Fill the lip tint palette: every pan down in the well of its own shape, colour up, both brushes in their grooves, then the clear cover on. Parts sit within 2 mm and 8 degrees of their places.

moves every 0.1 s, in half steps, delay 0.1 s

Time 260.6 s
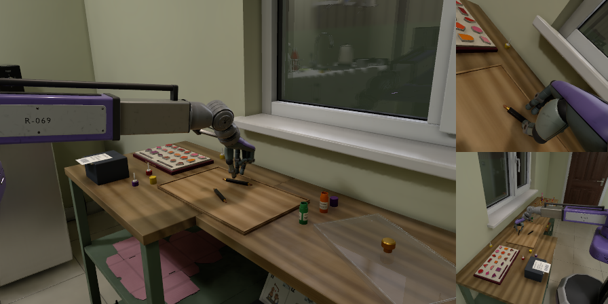C517 R505598506500600500553500585019t515530622i524565623m506564623r491531579l482533570e473545467

R499522497t500503499i500496499m500499500
R499516497t500506500i500493499m500496500
R499508497i500495499
Rt500504500m500496500
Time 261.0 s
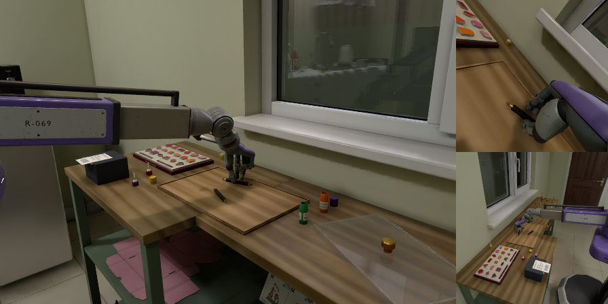C517 R505602506500600500554500584014t515533622i524561622m506563623r491531579l482533570e472548467

Rt500504500i500498499m500496500
Rt500505500i500496499m500496500
Rt500500499i500501500m500501500
Rt501505498i499500500m500499499r500500498l501500500
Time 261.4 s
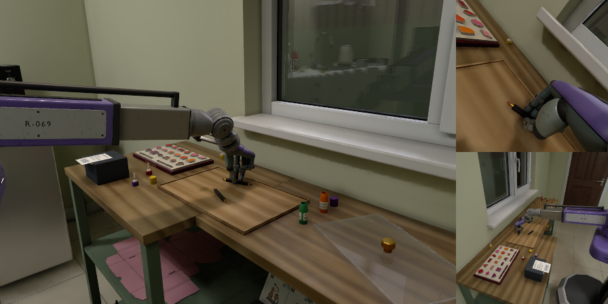C517 R505603506500600500554500584007t515536623i524558622m507559623r491531579l482533570e472549467

Rt501506497i499499500m499498498r500499496l501499497
Rt501505498l501499496
Rm500497499r500499496l501499496
Ri500497499r500499496l501499496
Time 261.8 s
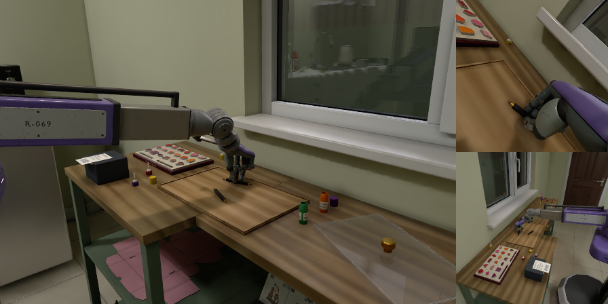C517 R505603506500600500554500584007t515537621i523559622m506559622r491531576l482532567e472549467

R499494497r500499496l501499496
R499482497r500499496l501500497
R493468505r500499496
R481458515500502500500
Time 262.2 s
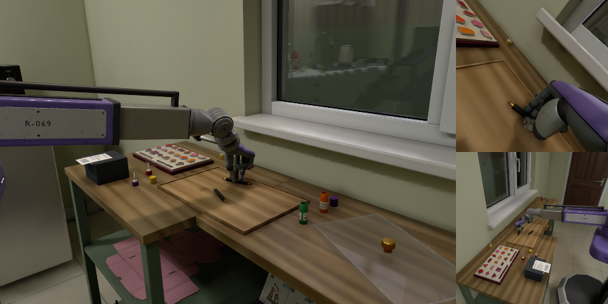C517 R505602506500600500554500584007t515537621i524559622m507559623r491529572l483531562e472548467

R461458531500504500500r500500497
R439464547500506500500
R423472561500508500500
R412478569500508500500
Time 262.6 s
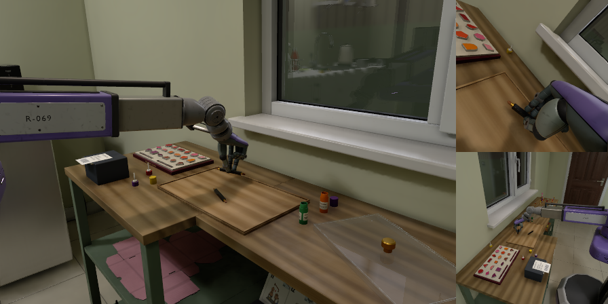C517 R499595512500600500556500583007t515537621i524559622m507559623r491529570l483531561e466542472

R408484572500508500500
R407486573502508501500
R409488574502508501500
R409490574502508501500
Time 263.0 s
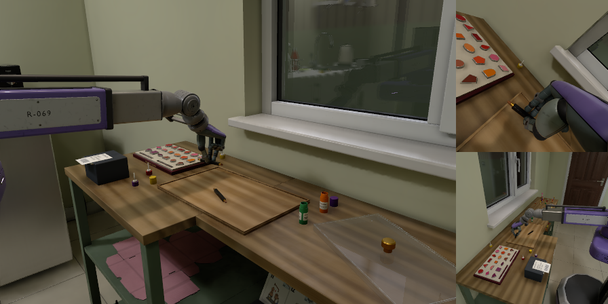C517 R481591525500600499561501580007t515537621i524559622m507559623r491529570l483531561e449539484

R406494575500510500500
R407494573500510500500
R406496575502508501500
R407496573502508501500
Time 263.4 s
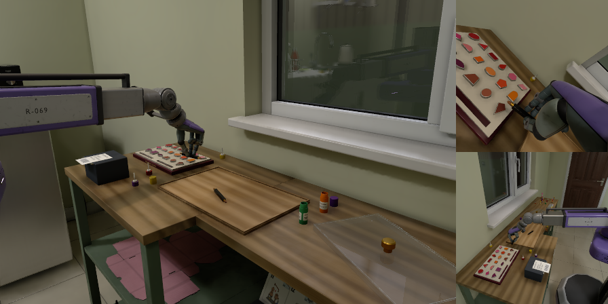C517 R463590540500600499566501575007t515537621i524559622m507559623r491529570l483531561e433538497

R407500573502508501500
R407500573500508500500
R409504574500508500500
R409504574500510500500
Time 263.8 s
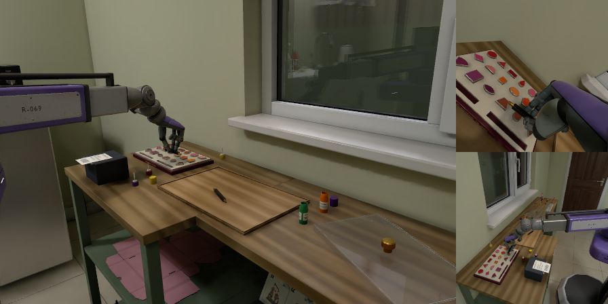C517 R445591555500600500570500572007t515537621i524559622m507559623r491529570l483531561e417538510

R410508572502510501500
R412510569502508501500
R423512561502506501500
R435516550500506500500t499504499m499497499r500500497
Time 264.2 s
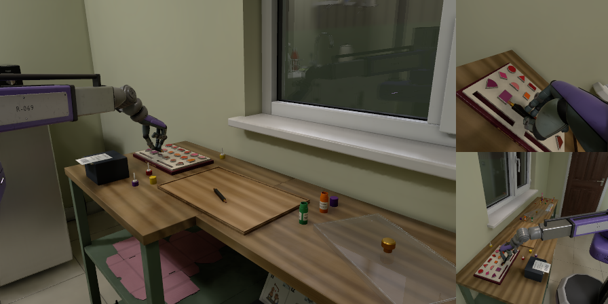C517 R428592570500600500574500567007t515537621i524559622m507559623r491529570l483531561e402540524

R454520537
R474524520
R487518507
R497508501
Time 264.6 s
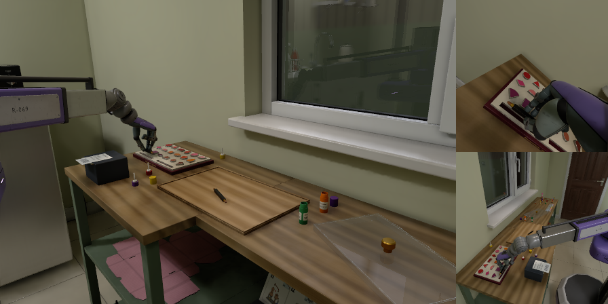C517 R418596578500600500576500565007t514537622i524558622m506558623r492529569l483531561e393543532

hold
R501498498
R501498498500502500500
hold
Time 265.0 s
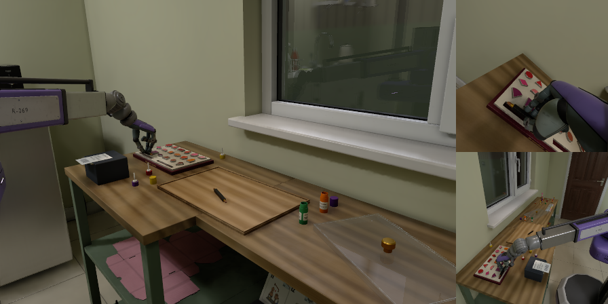C517 R417598578500600500576500565007t514537622i524558622m506558623r492529569l483531561e393544532

hold
R499498497
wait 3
R500500500
R500502500500502500500t501503499i500499500m500498499r500500498
R500506500t500501500m500499500r500500499l500500501
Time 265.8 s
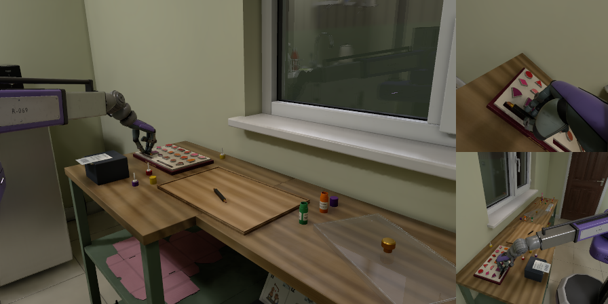C517 R417598578500600500577500564007t514537622i524558622m506558623r492529569l483531561e393544533

R498508499t500499500i500501500m500501500r499500500l499500500
R498508499r499500500l501500500
R499506497t500499500i500501500m500501500r501500500l501500500
R501502498t500498500i500502500m500503500r501500501l501500502
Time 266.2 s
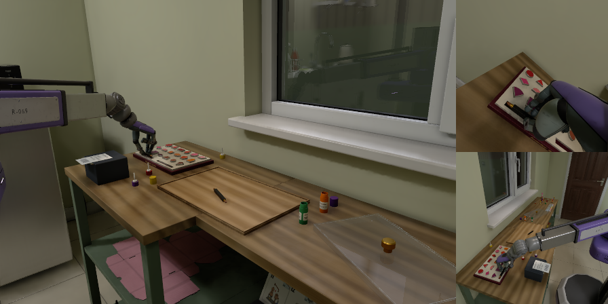C517 R417600578500600500577500564009t514536622i524559622m506559623r491529569l482531561e392546533

Rt500497500i500504501r500501503l500500504
Rl500500505
Rt501499500r499501503l500500505
Rr500501503l500500504
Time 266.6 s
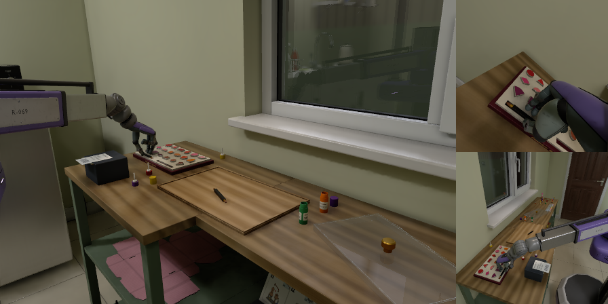C517 R417600578500600500577500564014t514533622i524563623m506562623r492530572l483531564e392546533

Ri500499500r500501503l500500504
Rr500501503
Rl500501502
hold
Rl500501501
Rl500501502
